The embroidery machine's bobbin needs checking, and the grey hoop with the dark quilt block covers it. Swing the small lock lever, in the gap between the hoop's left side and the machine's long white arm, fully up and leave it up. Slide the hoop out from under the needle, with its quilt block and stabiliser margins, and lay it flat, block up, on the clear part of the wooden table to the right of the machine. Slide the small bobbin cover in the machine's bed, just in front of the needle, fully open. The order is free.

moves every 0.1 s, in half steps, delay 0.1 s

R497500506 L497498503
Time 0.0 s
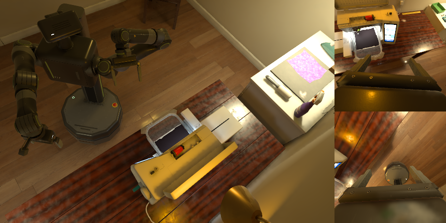C562 R405755331500600500401500512110e376726393 L489729403520573435405498469110e528725477

R496498507e501502499 L497496503
R496492507e501492501 L497490503e503494492
R497482506e500484500 L497480503e503484492
R497474506e500478497 L497472503e505476490
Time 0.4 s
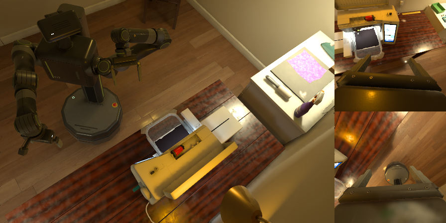C562 R405754331500600500401500512110e376726393 L489728403520573435405498469110e528724477

R497468506e500470497 L497466503e505470490
R497462506e500466497 L497458503e504462493
R497454506e499464496 L497452503e499456499
R496446507e496462496 L497446503e494450505
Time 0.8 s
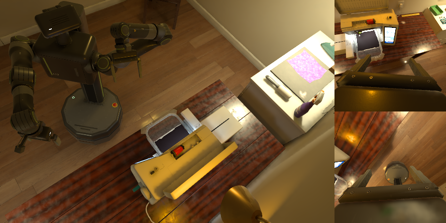C562 R405746331500600500401500512110e376719393 L489720403520573435405498469110e528717477

R494446505e497460497 L497446503e494450505
R496452504e499458499 L497448503e499454499
R497456506e501460499 L497454503e506460492
R498456504e500458500 L497454503e504458493
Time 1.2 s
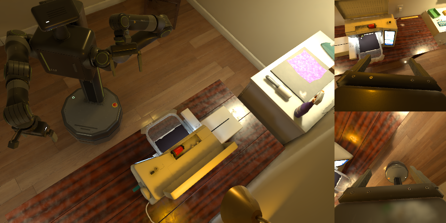C562 R405734331500600499401500512110e375709393 L489708403520573435405498469110e526705479

R498454504e500458500 L499454501e504458493
R497454506e500458500 L497454503e503458492
R497456506e500460500 L496454504e504460493
R497456506e500458500 L497454503e504458493
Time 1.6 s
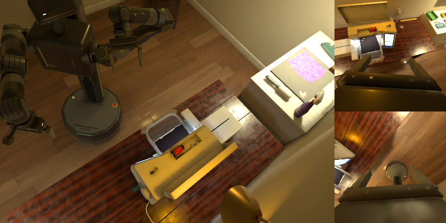C562 R405724331500600499401500512110e375699393 L489699403520573435405498469110e526696479

R497456506e500458500 L497454503e503458492
R497454506e500458500 L497454503e504458493
R497454506e500458500 L497452503e504458493
R496454504e500460500 L497452503e504458493
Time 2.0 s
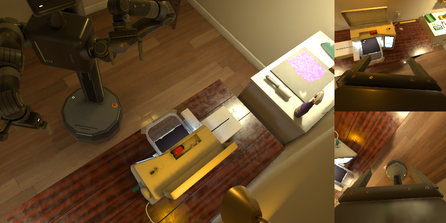C562 R405713331500600499401500512110e376686393 L489687403520573435405498469110e526683479

R496456504e499460499 L497454503e505460490
R497454506e500458500 L497452503e503458494
R497454506e500458500 L497454503e504458493
R497454506e500458500 L498454504e504458493
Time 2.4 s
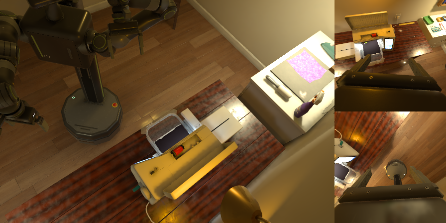C562 R405704331500600499401500512110e375679393 L489679402520573435405498469110e526675479

R497456506e500458500 L498454504e504458493
R497456506e501460499 L497454503e505460490
R496456507e500460500 L497454503e505460490
R496456507e500458500 L497454503e503458492
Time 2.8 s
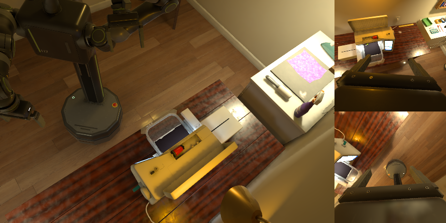C562 R405694331500600499401500512110e375669393 L489669403520573435405498469110e526666479

R496454507e500458500 L497454503e503458492
R497458506e501460499 L496456504e507462488
R497466506e503458500 L496464504e515468478
R497474506e504464502 L497472503e515476478
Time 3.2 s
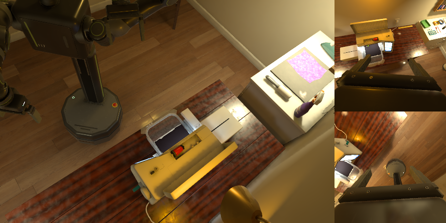C562 R405685331500600500401500512110e376659393 L489659403520573435405498469110e526656479

R496482507e501478501 L499480501e507484488
R496492507e500494500 L497488503e502494493
R494496508e499502499 Le502498496
hold
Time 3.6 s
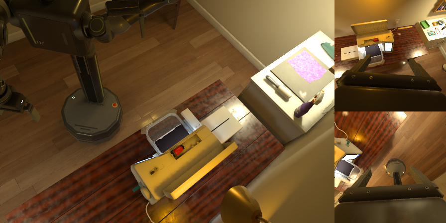C562 R405682331500600500401500512110e376653393 L489656402520573435405498469110e528652477

hold
hold
hold
L503514489504498496460
L508534473509496492460
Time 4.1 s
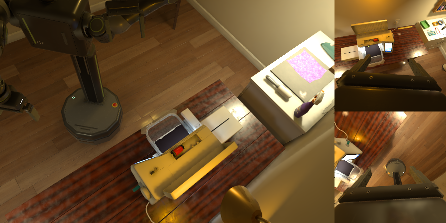C562 R405682331500600500401500512110e376653393 L489656403520573435405498469110e528652477

L513556458515494489460
L519572447519494485500
L523582443519494482460
L527584447518492484460
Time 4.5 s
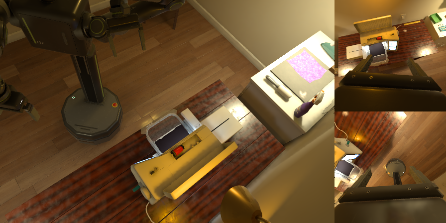C562 R405682331500600500401500512110e376654393 L493668393528578444407509466093e531652464

L530584453516492485460
L531586457516494485469
L534588463515496484500
L536590466513496485500
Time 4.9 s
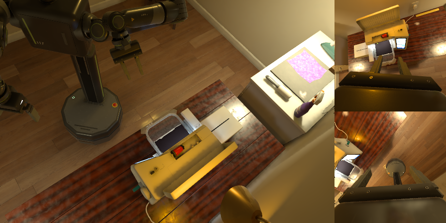C562 R405682330500600500401500512110e376654393 L500688381540581457410525463036e534656449

L539590472512498486500
L542592477509498486500e510530469
L543594484508500485500e514546474
L544592492506502486500e510538482
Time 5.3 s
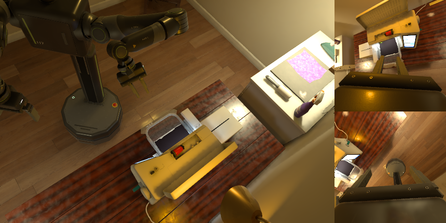C562 R405682331500600500401500512110e376654393 L509709374550580466415537464034e536662441

L545592496506502489500e505518490
L551590502505502487500e511538498
Re503498503 L551590507503504489500e516552502
L555590509502506490500e508534506
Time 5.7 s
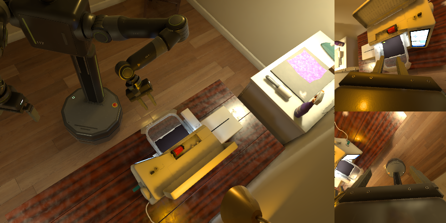C562 R405682331500600500401500512110e376654393 L519730372557576469418547467034e539670438

L559588513502506490500e509528513
L562584519500506492500e498498504
L563580523500508492500e497490503
L563576526500508494500e513540532
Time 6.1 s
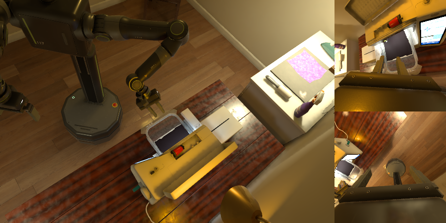C562 R405682331500600500401500512110e376654393 L532751374561573468421553471034e540674440

L564576530499508496500
L570574533499510496500
L571572535499510496500
Re503498503 L570568536497510497500
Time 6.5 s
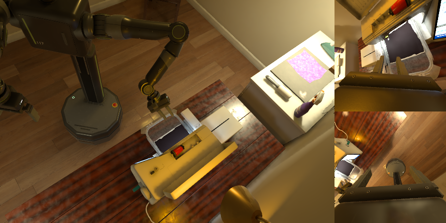C562 R405682331500600500401500513110e376654393 L547769379561570463421557476034e543685449

L568568535497510497500
L568568532497510497500
L568568526497510497500
L566564518497508497500
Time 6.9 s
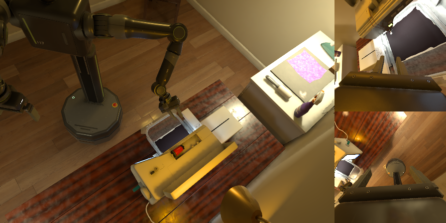C562 R405682331500600500401500512110e376653393 L563785386560568458421558481034e543701465

L548548502
L527530488497502500500
L510512488
L502500496500500500500
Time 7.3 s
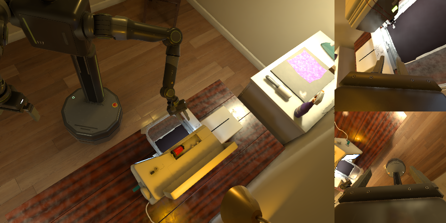C562 R405682331500600500401500512110e376653393 L575797387559567454421559483034e540717472

hold
hold
hold
hold
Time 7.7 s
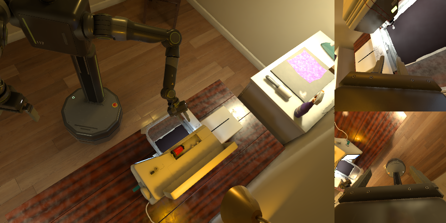C562 R405682331500600500401500512110e376653393 L575797386559567454421559484034e540717472

L497496503
L496494504
L497494506
hold
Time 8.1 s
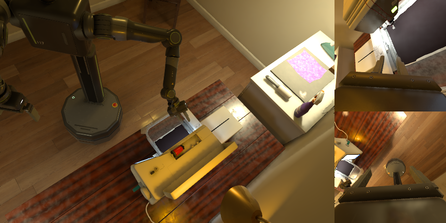C562 R405682331500600500401500512110e376653393 L574797387559567454421559484034e540717472

hold
L513502488
L529510470
L542516458
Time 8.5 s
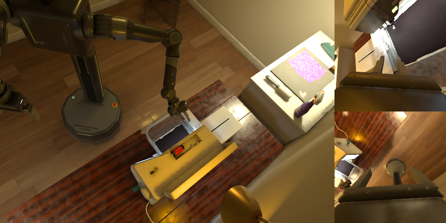C562 R405682331500600500401500512110e376653393 L576797386559567454421559484034e540718471

L550518454
L541520465
L529520481
L520514495
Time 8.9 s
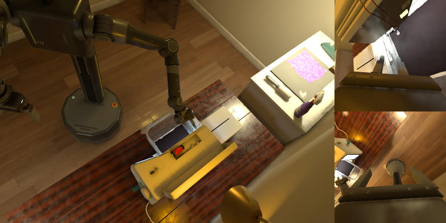C562 R405682330500600500401500512110e376653393 L586802376559567455421559484034e537729464

L514508503
L510502507
L507496507
L504492507
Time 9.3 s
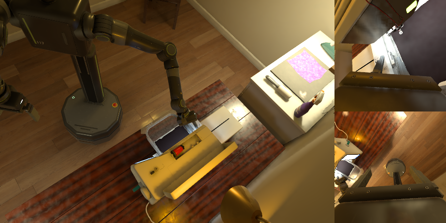C562 R405682331500600500401500512110e376653393 L590804375559567454421559484034e536732462

L503490506
L504488504
L507484504
L508480503
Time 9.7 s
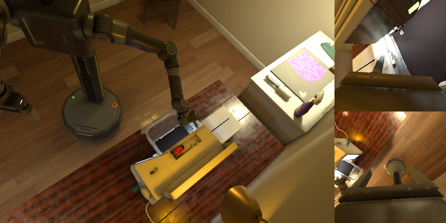C562 R405682330500600500401500513110e376653393 L590803375558567454420558484035e536731462

L508480503
L510480499
L513478496
L513478493
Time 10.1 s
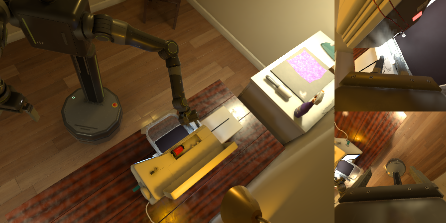C562 R405682331500600500401500512110e376654393 L591800375558567454420558484034e538728462

L512480492
L509484492
L504486496
L486488508
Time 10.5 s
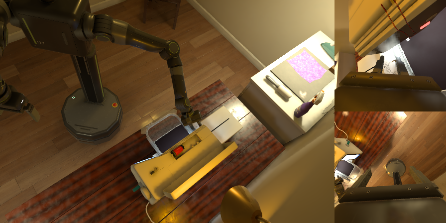C562 R405682331500600500401500512110e376654393 L594796372559567454421559484034e538726459

L465488521
L458488528
L464488526
R495502510 L478492518
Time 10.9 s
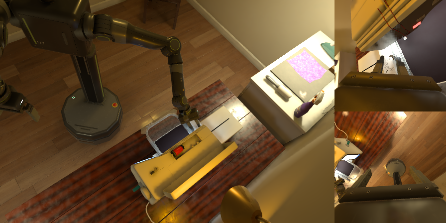C562 R405682331500600500401500512110e376653393 L589794375559567454421559484034e540721463

L493496507
hold
hold
L493500507497500508521
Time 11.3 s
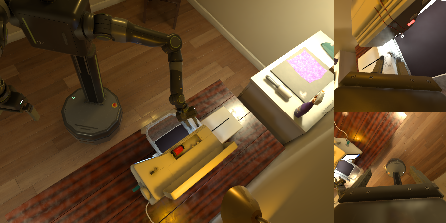C562 R405682331500600500401500513110e376654393 L586794377559567454421559483034e540719464

L487502509492498515500
L480504513489496524500
L474506516486496529500
L470504517483498532500
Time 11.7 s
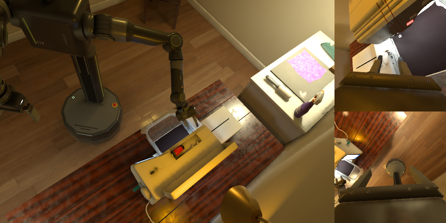C562 R405682331500600500401500512110e376654393 L584795378552571452415549480052e541716465

L468506519482498533500
L468504522481498532500
L468504524478496532500
L465502527478496532500
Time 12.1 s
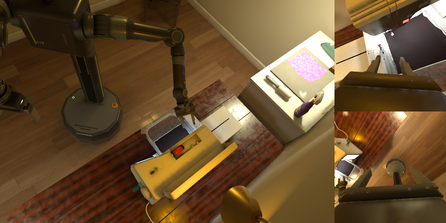C562 R405682331500600500401500512110e376654393 L578797381535574443407523473055e542710468

L464502529479496530500
L461500528478498529500
L462498530476498530500
L461498531476496530500
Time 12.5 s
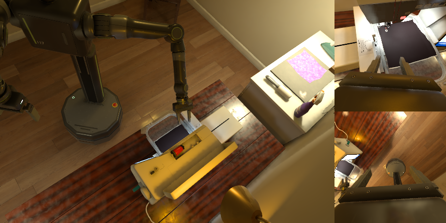C562 R405682331500600500401500512110e376654393 L571799386519570431405496469055e541709474

L459498533478496529500
L461496531478494529500
L461494531476492530500
L461494531476492528500
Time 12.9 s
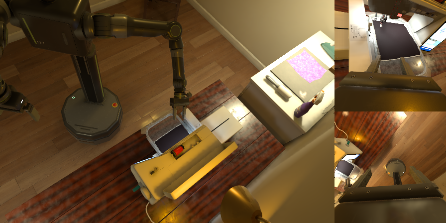C562 R405682331500600500401500512110e376654393 L564799392508560420410469468055e539712481

L462494533475490526500
L461494531475488526500
L461494531477486525500
L461492531477482525500
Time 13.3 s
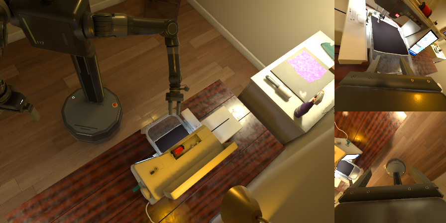C562 R405682331500600500401500512110e376654393 L556799399503545411422445470055e535717490

L459492530477482525500
L462494527478482523500
L462496524478480523500
L462498524478478521500
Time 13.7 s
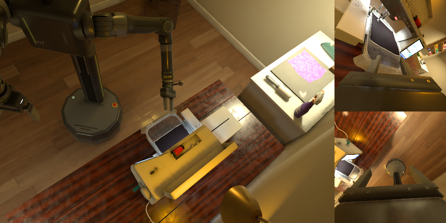C562 R405682331500600500401500512110e376654393 L548798405509530405438427471055e528723499

L462500524478478521500
L465502521479478522500
L465504519479478522500
L468508516478478521500
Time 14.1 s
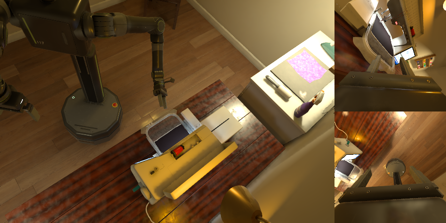C562 R405682331500600500401500512110e376654393 L540798410522517404456414475055e517732508

L470512515479476522500
L474518510481476521500
L477522505481476521500
L483528499481476521500
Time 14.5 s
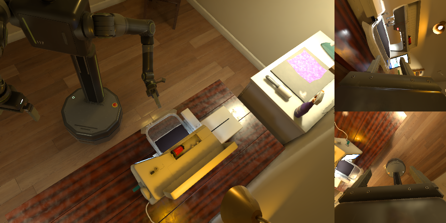C562 R405682331500600500401500512110e376654393 L534801412538506408475405483055e504743512

L486532494481474521500
L492536488482474522500
L499536479484476521500
L515526464488484514500
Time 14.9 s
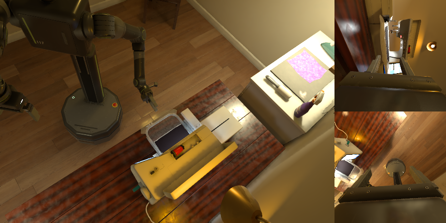C562 R405682331500600500401500512110e376654393 L531808411554501416493400495055e493756508

L530512453494492505500
L538504450
L538500453
L536498453
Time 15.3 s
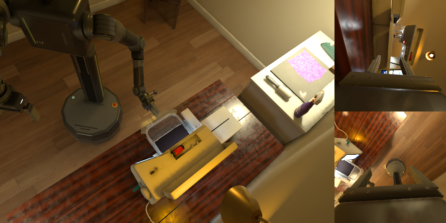C562 R405682331500600500401500512110e376654393 L538813400561500421499400500055e496763495

L534496454
L530498459
L524498467
L513498485
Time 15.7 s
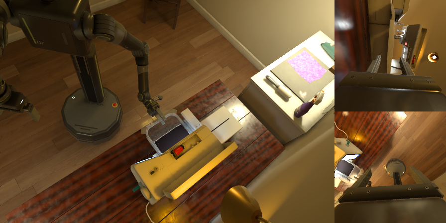C562 R405682331500600500401500512110e376654393 L545813391561500421499400500055e500764488

L503498497
L497496503499500501500
L497496503
hold
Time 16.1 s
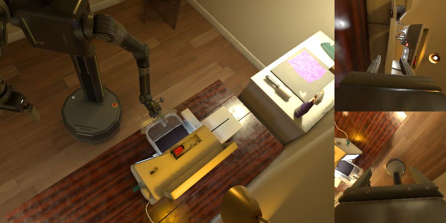C562 R405682331500600500401500512110e376654393 L547812388561500421500400500055e502764486

L499498501500500500460
L499498501500500500460
L499498501500500500460
L499498501500500500460
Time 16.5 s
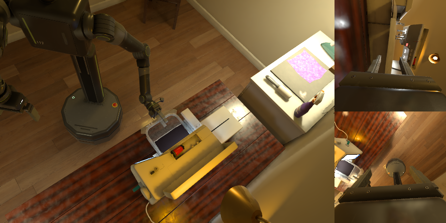C562 R405682331500600500401500512110e376654393 L547812388561500421500400500045e502764486

L499498501500500500462
hold
hold
hold
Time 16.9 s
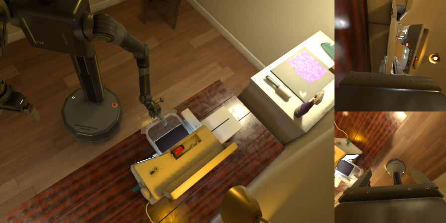C562 R405682331500600500401500512110e376654393 L547813388561500421500400500012e502764486

hold
hold
L497496506
L490496515
L479496528
